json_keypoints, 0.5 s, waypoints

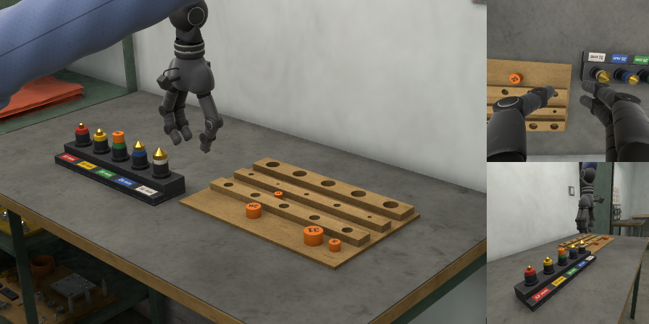R 657 -155 145, 0 5 -100, -12 99 5, 46, tips 0 -35 177, 15 34 178, -15 34 178. Camera -223 -1445 751, 57 72 -39, 78 -63 -4
{"arm": {"points": [656.8, -161.8, 264.4, 660.7, -188.4, 142.8, 652.9, -122.6, 146.2], "thumb": [0.0, -35.3, 176.9], "index": [15.2, 33.5, 178.0], "middle": [-15.2, 33.5, 178.4]}}

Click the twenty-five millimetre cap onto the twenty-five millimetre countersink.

{"arm": {"points": [682.9, -294.7, 245.8, 686.4, -322.2, 124.4, 679.2, -256.4, 127.4], "index": [15.2, 33.8, 178.0], "middle": [-15.2, 33.4, 178.4]}}
